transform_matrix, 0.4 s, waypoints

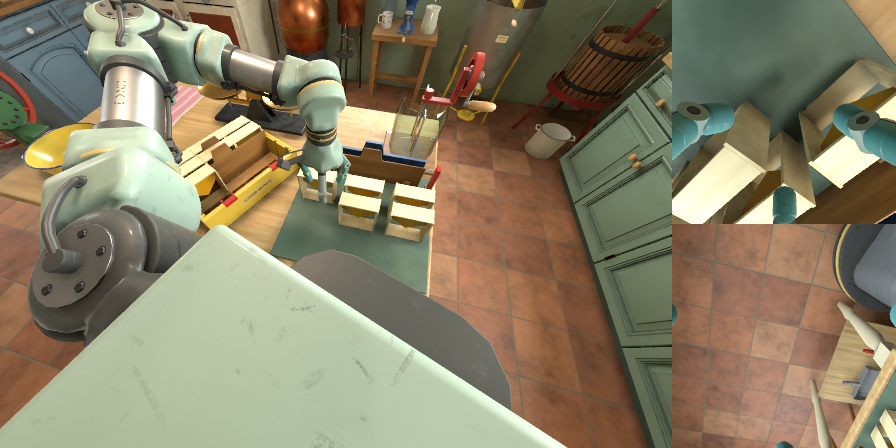R 291 -460 1137, 0 0 -100, 0 100 0, 142, tips 0 -82 147, 71 41 147, -71 41 147. L 388 267 953, 0 2 -100, -3 100 2, 74, tips 0 45 147, 39 -22 147, -39 -22 146. Base. Head 32 59. Camera 81 35 1400, 43 27 -86, 53 -85 0
right matrix: -1.000 0.000 0.000 0.291 0.000 1.000 0.003 -0.460 0.000 0.003 -1.000 1.137; gripper: 0.142; thumb: 0.000 -0.082 0.147; index: 0.071 0.041 0.147; middle: -0.071 0.041 0.147
left matrix: -1.000 -0.026 0.004 0.388 -0.026 0.999 0.023 0.267 -0.004 0.023 -1.000 0.953; gripper: 0.074; thumb: 0.000 0.045 0.147; index: 0.039 -0.022 0.147; middle: -0.039 -0.022 0.146
base: 0.000 0.000 0.000
head: 0.564 1.033

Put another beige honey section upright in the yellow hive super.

right matrix: -1.000 0.000 0.000 0.291 0.000 1.000 0.004 -0.461 0.000 0.004 -1.000 1.137
left matrix: -0.977 0.212 -0.005 0.425 0.212 0.977 -0.001 0.175 0.005 -0.002 -1.000 0.956; index: 0.040 -0.023 0.146
head: 0.562 1.033
